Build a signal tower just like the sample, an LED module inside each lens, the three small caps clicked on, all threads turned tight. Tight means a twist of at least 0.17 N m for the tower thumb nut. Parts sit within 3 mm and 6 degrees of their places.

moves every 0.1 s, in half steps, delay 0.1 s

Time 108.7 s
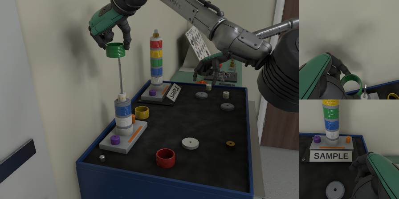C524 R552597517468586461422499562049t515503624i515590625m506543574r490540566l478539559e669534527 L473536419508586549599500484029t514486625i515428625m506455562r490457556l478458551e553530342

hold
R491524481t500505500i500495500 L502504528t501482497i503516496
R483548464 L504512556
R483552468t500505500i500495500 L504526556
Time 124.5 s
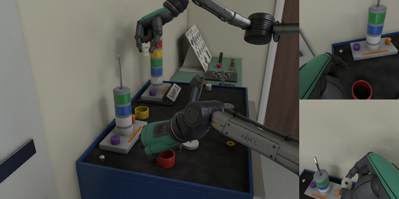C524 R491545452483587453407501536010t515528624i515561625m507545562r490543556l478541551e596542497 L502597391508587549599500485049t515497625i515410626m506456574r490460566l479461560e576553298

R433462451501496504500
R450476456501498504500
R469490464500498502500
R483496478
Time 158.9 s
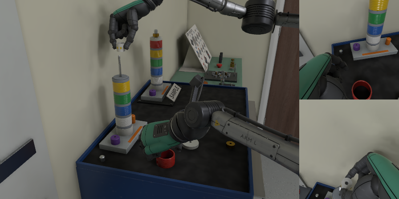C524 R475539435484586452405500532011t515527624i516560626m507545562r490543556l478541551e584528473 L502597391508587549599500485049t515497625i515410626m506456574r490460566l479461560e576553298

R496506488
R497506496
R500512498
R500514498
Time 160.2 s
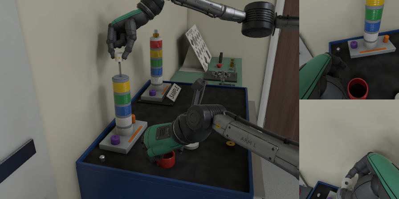C524 R474546432484587453405499532011t515527624i515560626m507545562r490543556l478541551e584531472 L504601393508587549599500485044t515494625i515413626m506456574r490460566l479461560e576555299

R500544500 L505520509t500496500i500504500
R500534500 L502514502t500497500i500505500
R502520500 Lt500497500i500505500
R502510500 Lt500497500i500505500
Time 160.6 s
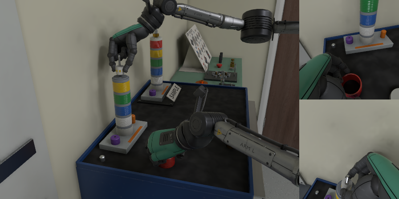C524 R474555433484586453405499532011t515527624i515560626m507545562r490543556l478541551e584537474 L505606396508587549599500484037t515490625i515418626m506456574r490460566l479461560e575558300

R500504500 Lt500497500i500505500
L500500500t500496500i500505500
Lt500496500i500505500
Lt500499500i500502500
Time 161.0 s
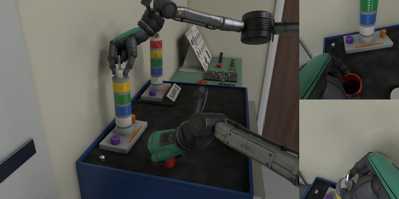C524 R474557433484586452405499532011t515527624i515560626m507545562r490543556l478541551e584538474 L505607396508587549599500485031t515486625i515425626m506456574r490460566l479461560e575558300

Lt501494499i501507499m500500499r500500499l500500499
Lt501488499i502512498m500500497r500500497l501500497
Lt501485498i502515497
Li501514497m500500497r500500497l501499497
Lt501484498i501516497m500500497r500500497
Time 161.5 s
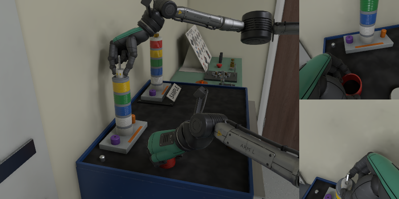C524 R474557433484586452405500532011t515527624i515560626m507545562r490543556l478541551e584538474 L505607396508587549599500485029t515485624i516426625m506456572r490460563l479461557e575558300

Lm500500497l500500498
Lm500500497r500500497l500500498
hold
Lm500500497r500499497l500499498
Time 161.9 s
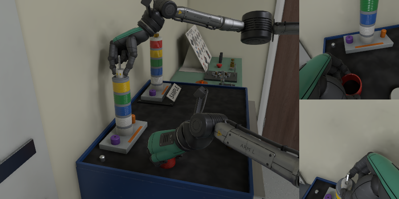C524 R474557433484586452405500532011t515527624i515560626m507545562r490543556l478541551e584538474 L505607396508587549599500485028t515485625i515427626m506456567r490460559l479460554e575558300

Rt502512497i502489496 L500496500
R500500500500498500500t501504499i501496499 L500484500m500500497r500499498l500499498
R500498500500496500500t500499500i500501500 L498466500
R500498500500494500500t499499500 L492446503
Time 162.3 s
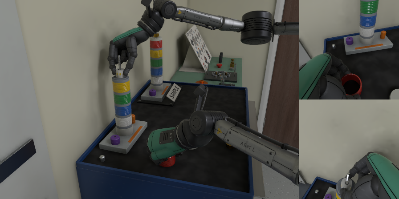C524 R474557433484586452405500531012t516526624i516561626m507545562r490543556l478541551e584538474 L505604396508587549599500485028t515485625i515427626m506456564r490459557l478459552e575557300

R500498500500494500500t499498500i499502500 L485430508m500499499r500499499l500499499
R500498500500496500500t500498500i500502500 L472416514
R500498502500496500500t500495500i500507500m500500502r500499501l500499501 L460410520
R503498508t500490500i500513500r500499502 L455408524e463474537
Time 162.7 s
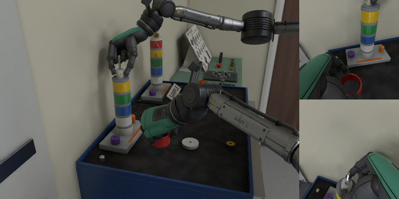C524 R474557432486586452404500527016t515524624i515564626m507545562r490543556l478541551e584537474 L500588398508587549599500485029t515485625i515427626m506455563r490458556l478458551e572554302

R506496517500498500500t500486500i500516500m500499507r500498506l500499504 L453408525
R513492535t500484500i500517500m500500506r500499504 L451408525
R521494548500498500500t500486500i500515499m499500506l501499506 L453410525
R541510549500494500500t500492500m499499505r500498503e527534563 L451408527
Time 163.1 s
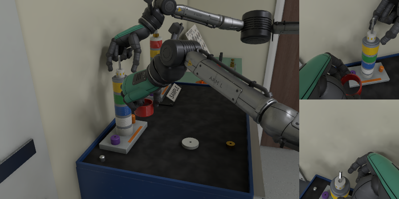C524 R476555438487587452403499526042t515507625i515583626m507545569r490541561l478540555e585538477 L490568403509586550599499484029t515485625i515427626m506455563r490458556l478458551e564549311

R562530540500490500500t500498500m500499504r500498503l501499504 L451410527498500502500
R571548517500488500500i500501500r500499503 L451410529
R574558492500486498500 L454412531
R571564476500486498500r500501501 L458420532
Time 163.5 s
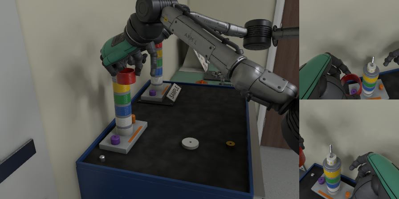C524 R489563444489587451402499519049t515503625i515590625m506544574r490539564l479539559e593547492 L479548410509587549599500484029t515485625i515427626m506455563r490458556l478458551e556541325

R570566468498486498500r500501501 L464432531
R568566466498486498500r500501501 L479458535
R568566466500488498500 L493482535
R568568466500488498500 L499496522
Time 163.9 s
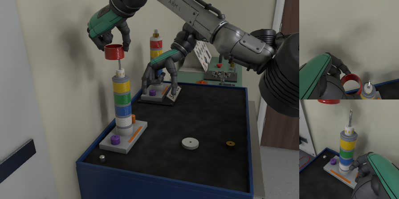C524 R504577438495587450400499510049t515503625i515590625m506544574r490540565l479539560e602557501 L473536417509587549599499483029t515485625i515427626m506455563r490458556l478458551e553531340

R566566465500486500500
R560560468500488500500
R552552471500490498500
R541540478500492498500
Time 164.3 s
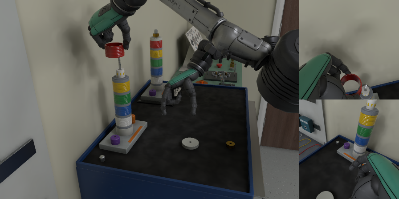C524 R518591431499587450400499501049t515503625i515590625m506544574r490540566l479539560e610564505 L473536419508587549599500484029t515485625i515427626m506455563r490458556l478458551e553531342

R530530486498494500500
R515516494
hold
hold
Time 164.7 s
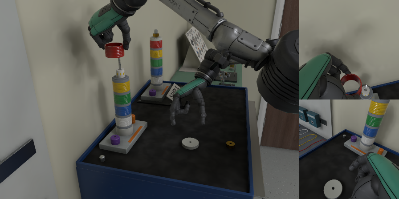C524 R523597428500586450400499498049t515503625i515590625m506544574r490540566l479539560e614567506 L473536419508587550599500484029t515485625i515427626m506455563r490458556l478458551e553531342

R503528475t500502500i500496500 L504504528e497490519
R506554455t500504500i500494500 L506510556t500483497i502516496r499499499
R506556459t500504500i500494500 L505524554
R504542473500500500500t500504500i500494500 L505540538
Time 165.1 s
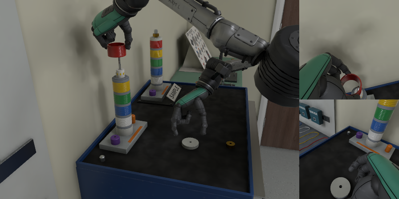C524 R524604422501586450400500498044t515505625i515585625m506544574r490540566l479539560e613570504 L473538426508586550599500484029t515484624i515427625m506455563r490457556l478458551e553530346

R502528486t500504500i500495500 L502556518
R501516494i500495500 L502564502
Rt500503500i500495500 L499556496
R500502500t500504500i500495500 L500542498
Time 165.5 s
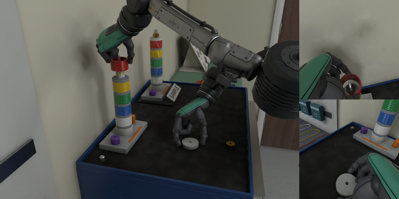C524 R524610419501586450400500498037t515509625i515579625m506544574r490540566l479539560e613573501 L474551429508587549599500484029t514484624i516427625m506455563r489457556l478458551e553535347

Ri500495500 L502526500
Rt500504500i500495500 L500516500
Rt499505500i500496500
Rt499501500i500499500
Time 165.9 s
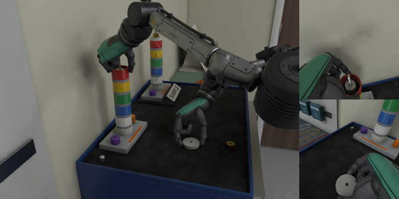C524 R524610419501586450400500498032t516512625i515574625m506544574r490540566l479539560e613573501 L474556429508587549599500484029t515484624i516427625m506455563r489457556l478458551e553539345

Rt499507499i500494499m500500499l500500499 L500502500
Rt500513499i501488498m500500497r500500497l500500497
R500500500t500517498i502484497l501500497 Lt502487499i501513498
R500486500t500515498m500500497r500500497l501501497 L500502500500498500500t500496500i500504500
R498468500t500517497i502483496m500500497r500500497l501501497 L500502500500494500500t500501500i500499500
R491448505500502500500m500500497e490488501 L500500500500494500500t499501500i500499500
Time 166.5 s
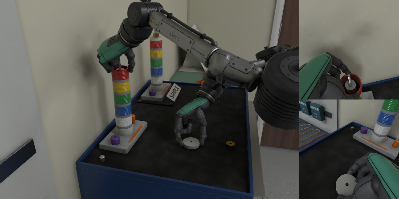C524 R525609419501587450400500498029t515514624i516572625m506544571r491540563l479539556e612572501 L474556429508587549599500485029t515485625i515426626m506455563r489457556l478458551e553539345

R482434515500504500500t501517498m500500497r499500497l500500498 L500500500500494500500t499502500i500498500
R467424523500508500500 L500498500500494500500t500502500i500498500
R455418528500510500500m500500497r500501497l500500498 L502496498500496500500t500505500i500494500m500500502r500501501l500501501
R450418531502512500500 L499496492500498500500t500505500i500492500m500501505r500501502e501490490
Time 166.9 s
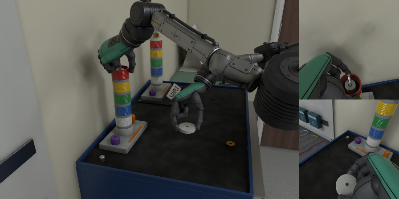C524 R520595422499586450400499501029t515514624i515572625m507544567r490540559l479540554e609568502 L474556429506587550599500489033t515487625i515424626m506455563r489457556l478458551e553539345

R448420533502512500500m500500497r500501498l500501498 L498496482t500503500m500500506r500500505l500501504e500494486
R446420536500512500500 L503494463m500500506r500501504l501503505e504502467
R446422536500512500500 L512498444m500500505r500501507l501502506
R444422534500512500500t502517497m500501499r499501499l500501500 L534504427m500501504
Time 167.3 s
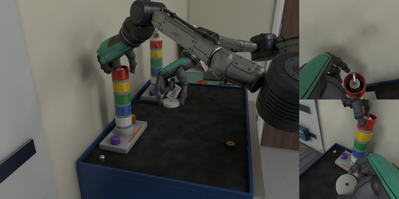C524 R509578430495587450400500510029t515514624i515572625m507544564r490541557l478541551e603559500 L474555425505587550600500490040t515491625i515416626m506456569r490458560l478460555e553539341

R444424534500512500500 L555514416m500501503r500501504l501499503
R444422534502514502500 L567518414r500500502l501500502
R444422534502514502500 L573522417500502498500r500500501
R444422534500512502500 L576522421500504498500e555508400
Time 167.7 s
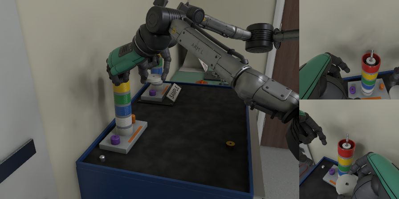C524 R496561437490587451402500519030t516514624i515572625m507545563r489542556l478541551e596549496 L484558408504587550600500491040t515491625i515416626m506457574r490460566l479461559e559543320

R444424532500512502500 L576522425e562498405
R445430526500512500500 L576524425
R450438517500512500500 L576524423502504498500
R463462497502510502500 L576524423
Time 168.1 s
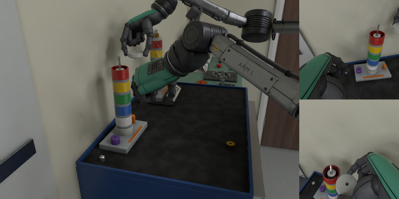C524 R484544444487586452404500527030t516514624i515572625m507545563r489542556l478542551e589536486 L501563391505587549599501490040t515491625i515416626m506457574r490460566l479461560e572544299

R477484481 L576524425
R490496483500504502500 L571520430500502498500
L562518439
L548516455
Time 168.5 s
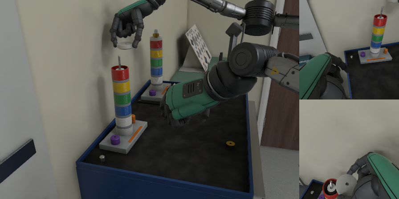C524 R478539442484587453405500532030t516514624i515572625m507545563r489542556l478542551e586530479 L519568373505587550599501489040t515491625i515416626m506457574r490460566l479461560e597536281

L534512467500502498500
L518506481
hold
hold
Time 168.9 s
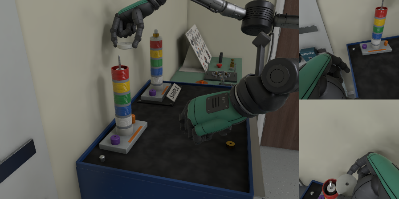C524 R478539442484587453405500532030t516514624i515572625m507545563r489542556l478542551e586530479 L525570368506587550599500488040t515491625i515416626m506457574r490460566l479461560e604532278

hold
R491502477
R484504454
R483506452
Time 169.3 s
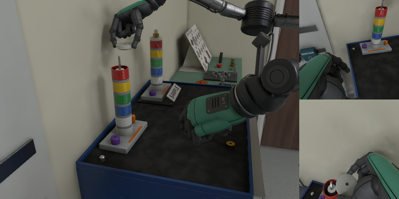C524 R477540441484586453405500532030t516514624i515572625m507545563r489542556l478542551e585530477 L525570368506587550599500488040t515491625i515416626m506457574r490460566l479461560e604532278

R487506463
R493506481
R497506494
R500512500
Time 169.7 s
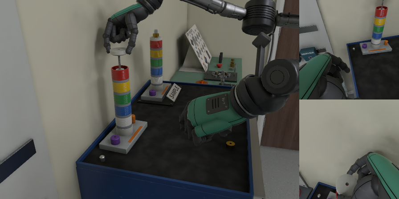C524 R474541432484587453405500532030t516514624i515572625m507545563r489542556l478542551e583528470 L525570367506586550599500488040t515491625i515416626m506457574r490460566l479461560e604532278

R500514500
R500510500
hold
hold
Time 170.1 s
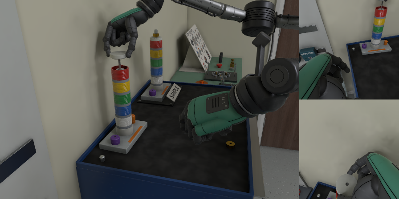C524 R474544432484587453405500532030t516514624i515572625m507545563r489542556l478542551e583530470 L525570368506587550599500488040t515491625i515416626m506457574r490460566l479461560e604532278

hold
hold
Rt502517498r500501499
hold
R500498502
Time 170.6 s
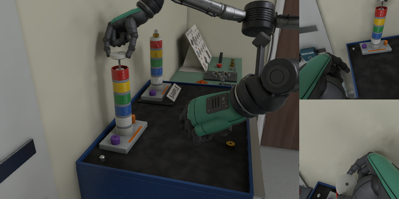C524 R474544432484587453405500532030t516514624i515572625m507545563r489542556l478542551e583530470 L525570368506587550599500488040t515491625i515416626m506457574r490460566l479461560e604532278

hold
hold
hold
R502514500
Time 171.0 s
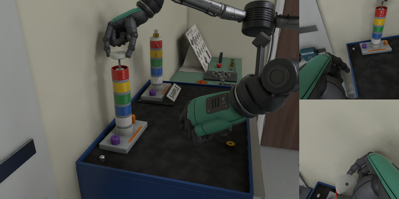C524 R474544433484587453405500532030t517514624i515572625m507545563r490543556l478542551e583530470 L525570368506587550599500488040t515491625i515416626m506457574r490460566l479461560e604532278

R502530500
R500536502
R500530500
R500522500
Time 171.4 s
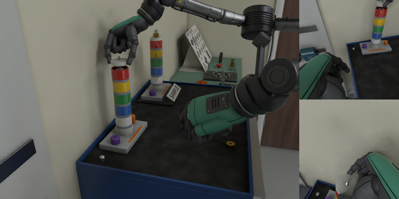C524 R474550433483587453405500532030t517514624i515572625m507545563r490543556l478542551e584533472 L525570368506587550599500488040t515491625i515416626m506457574r490460566l479461560e604532278

R500512500
R500504500
hold
hold
hold
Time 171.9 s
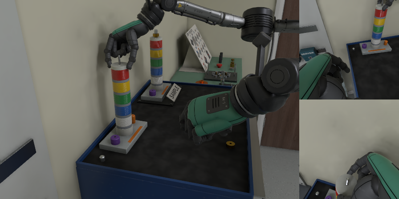C524 R474552433483587453405500532030t517514624i516572625m507545563r490543556l478542551e584535473 L525570368506587550599500488040t515491625i515416626m506457574r490460566l479461560e604532278

Lt500502500i500496500m500500504
Lt500508501i503490501m499498521
Lt500516500i505484500m498478542
Lt500517498i506486499m499445543
Lt500512498i506490498m501447527
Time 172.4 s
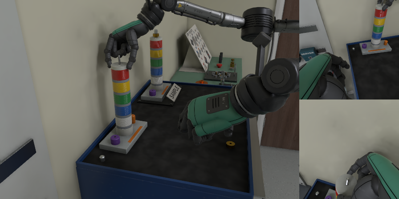C524 R474552433483587453405500532030t517514624i516572625m507545563r490543556l478542551e584535473 L525570368506587550599500488066t515504625i519401626m505445610r490460566l479461560e604532278

Lm502462507
Lm501484499
hold
Lm500497500
